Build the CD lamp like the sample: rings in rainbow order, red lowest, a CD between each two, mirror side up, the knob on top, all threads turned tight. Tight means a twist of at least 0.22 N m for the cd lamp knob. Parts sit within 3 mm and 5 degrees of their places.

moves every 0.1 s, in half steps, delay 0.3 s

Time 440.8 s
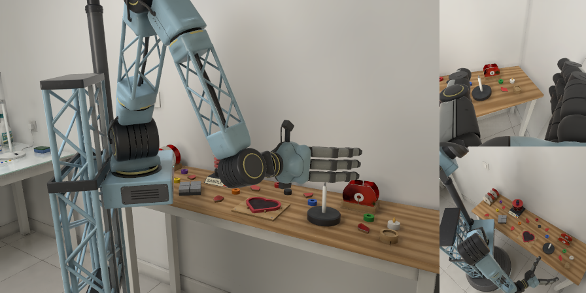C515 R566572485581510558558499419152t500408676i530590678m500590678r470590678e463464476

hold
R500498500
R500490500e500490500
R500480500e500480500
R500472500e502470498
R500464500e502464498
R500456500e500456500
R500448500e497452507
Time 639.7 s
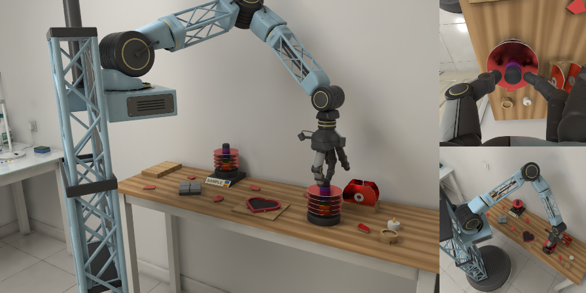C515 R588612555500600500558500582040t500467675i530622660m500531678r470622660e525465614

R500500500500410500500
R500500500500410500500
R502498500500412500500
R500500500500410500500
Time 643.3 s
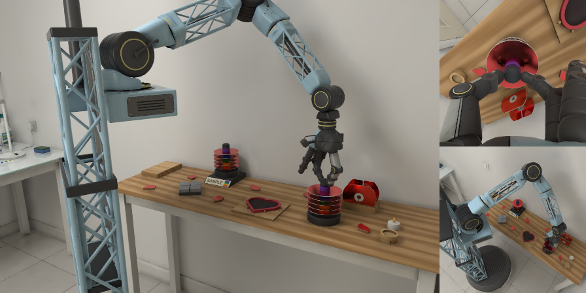C515 R588612555501600500473500596029t500472676i530607671m500524677r470604673e527459607

R494500501500586500500r500495503
R496502501500586502500
R496502501500586502500
R496502503500586500500
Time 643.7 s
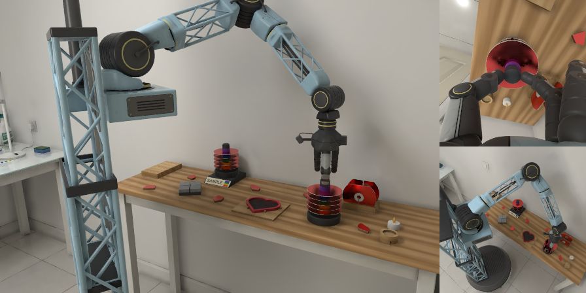C515 R588612555501600500535500594029t500472676i530607671m500525678r470603673e526464613

R494502503500586500500
R496502503502586502500
R496502503502586502500t500506498m500492497
R496502503500586502500t500502500i500501500m500497500e492530522
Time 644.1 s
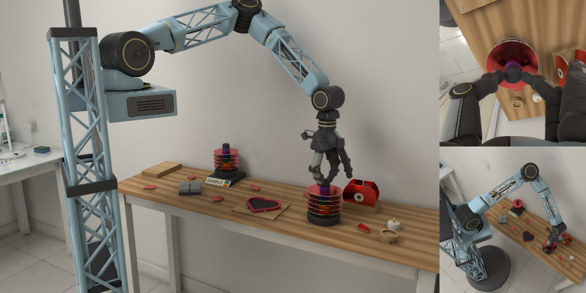C515 R588612555500600500583500555029t500473675i530607671m500525678r470598676e524468617

R496502503500588500500t500499500m500499500e485548536
R496502503500568500500m500501500e483554538
R496502501500534500500t500499500i500501500
R498502498t500498500i500499501
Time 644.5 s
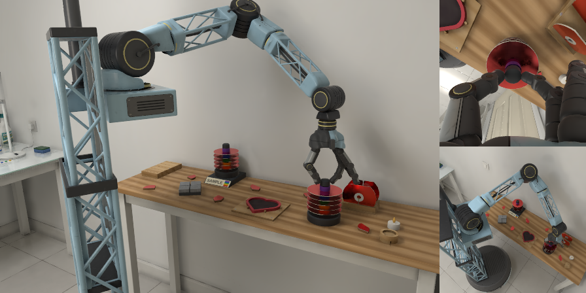C515 R588612555500600500600500495030t500473676i530606671m500526678r470598676e523473621

Rt500496500i500499501m500502500
Rm500502499
Rm500502499
R500500500500494500500
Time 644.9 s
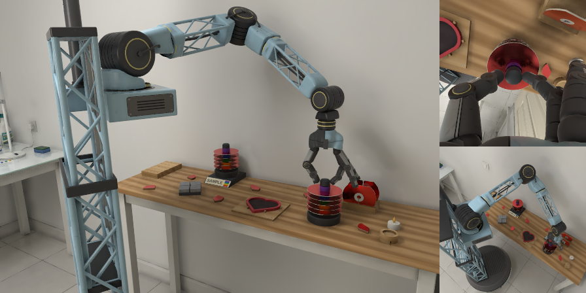C515 R588612555500600500596500472033t500472676i530608671m500528678r470598676e520480626

R500500498500466500500t500499500i500508494m500501500r500512493e514456469
R500500500500434500500t500499500i500511492m500501501r500519488e520438455
R502496500500416500500i500509494r500519487
R500498500500412500500t500499500i500514489r500512491
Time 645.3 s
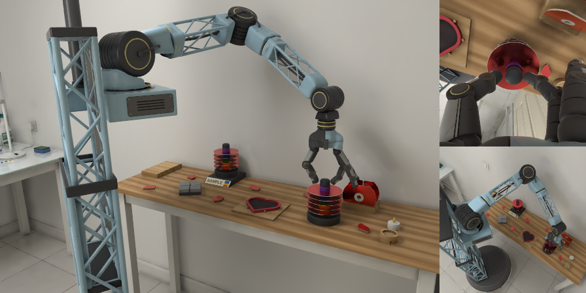C515 R588612555500600500597500476039t500468676i530606672m500530677r470598675e521480625

R498500502498412500500i500510492r500509492
R500500500500414500500i500507494r500506495
R500500498500414500500i500505496r500505496
R500500498500414500500
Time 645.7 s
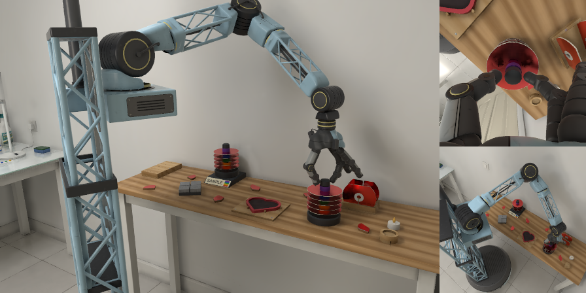C515 R588612555500600500594500535041t500467676i530618663m500531678r470619662e524470619

R498500500498414500500
R500498500500414500500i500501499e506474478
R500498500500414500500i500502498
R500500500500412500500
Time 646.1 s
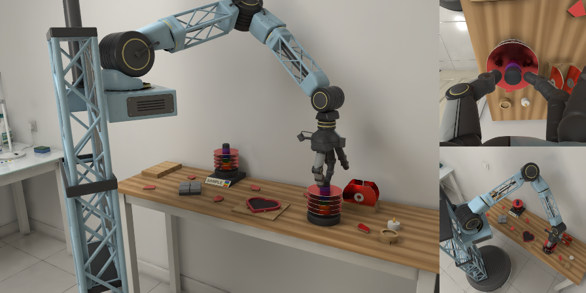C515 R588612555500600500555500583041t500467676i530623658m500531678r470625657e525467615

R502500500500412500500
R500500500500412500500
R500500498500412500500i500503497
R500498500500412498500e508472468
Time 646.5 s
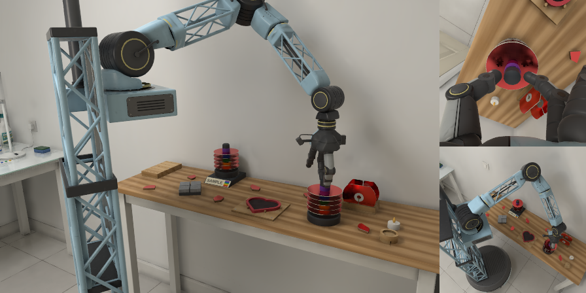C515 R588612555500600500495500600041t500467676i530623659m500531678r470625657e526462611

R500498502500410498500
R500500500500410500500
R500500500498408500500
R500500498498408500500e510474457
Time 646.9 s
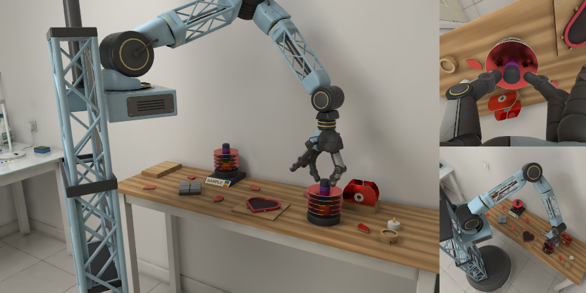C515 R588612555500600500436500577041t500467676i530622659m500531678r470625657e528457605

R500498500500406500500
R502498498500404500500
R500500500500402500500
R498500502500400500500
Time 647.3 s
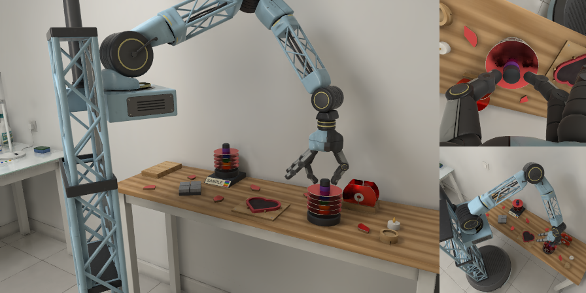C515 R588612555500600499404500528041t500467676i530622659m500531678r470625657e530452598

R498498500500398500500t500502500i500502498m500498500
R500498498500396500500t500505500m500495500
R500500500500394500500m500495500
R500500502500392500500t500505500i500503497m500495500e510482437
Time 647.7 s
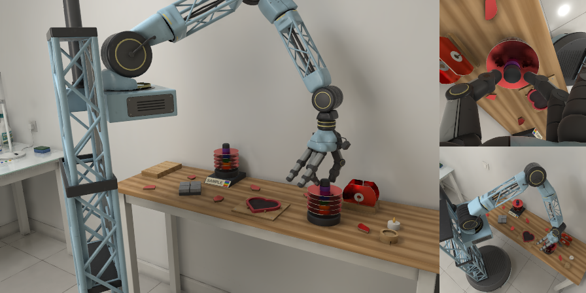C515 R588612555500600500413500450041t500467676i530622659m500531678r470625657e532447588

R502498500500404500500t500505500m500495500
R500498498500480500500t500505500m500499500
R498500500502562500500t500502499i500503497m500495498r500499501
R498502502502604500500t500506498i500500499m500491497r500496503
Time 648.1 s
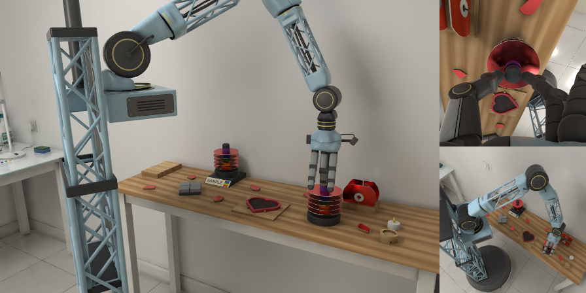C515 R588612555500600500473500404032t500472676i530621660m500527679r470625657e534443576

R500502500500610500500t500508497i500496503m500485495r500492507
R500500500500608502500i500494505r500493506e491522559
R500500500500604500500t500509497i500494504r500492506
R500500498500600500500i500496503r500492506
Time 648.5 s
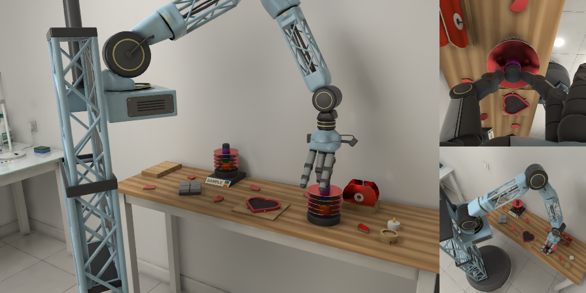C515 R588612555500600500437500422029t500473676i530618663m500525678r470622660e533443579

R500500498500600500500i500497502r500492505
R500500498500598500500i500495503m500488496r500492505
R498500498500596500500i500497502r500492505
R498500498500594502500i500497502r500492505e491524538
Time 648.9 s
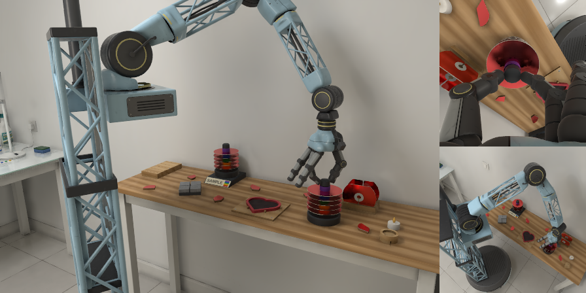C515 R588612555500600500401500486029t500472676i530611668m500524678r470612667e531448590

R498500498500592502500i500497502e490530543
R498500498500590500500i500498501
R496500499500590500500
R496500499500590502500
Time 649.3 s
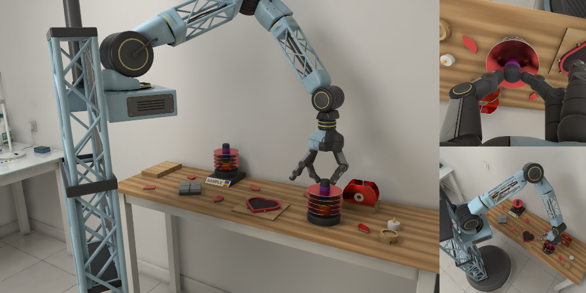C515 R588612555500600500415500553029t500472676i530607671m500524678r470602673e529454600

R496502499500588502500i500498501
R496502499500588500500
R494500499500588500500i500497502
R494500499500586502500
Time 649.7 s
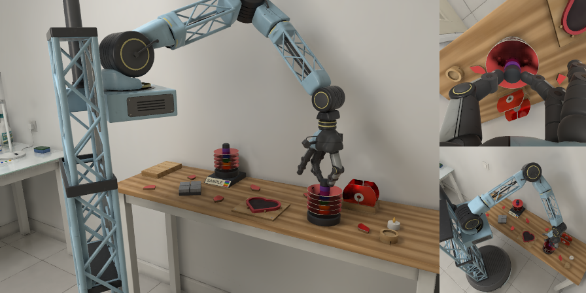C515 R589612555500600500465500594029t500472676i530605672m500524678r470600674e527460608

R494502501500586502500
R494502501500586502500i500500499
R494500501500586502500
R494502501500586500500t500510497i500500499
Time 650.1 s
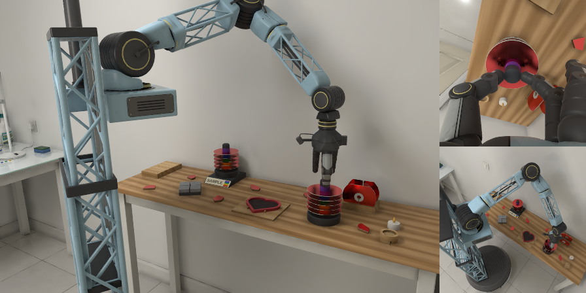C515 R589612555500600500528500596029t500472676i530602674m500524678r470600674e525465613

R494502503500586500500i500496502
R494500503502586500500i500494503
R494502503502586502500t500508498m500488497
R494502503502586502500t500504499i500499500m500494499e490532524
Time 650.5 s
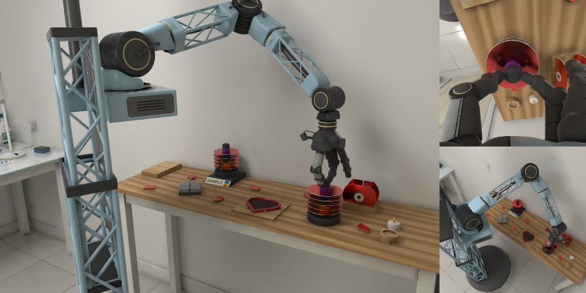C515 R589612554500600499579500561029t500473675i530601673m500525678r470600674e524469617

R497502505500586502500t500499500i500504498m500499500
R497502505500582500500m500500499e487536527
R498502502500552500500t500499500m500500499
R498502498500520500500t500499500
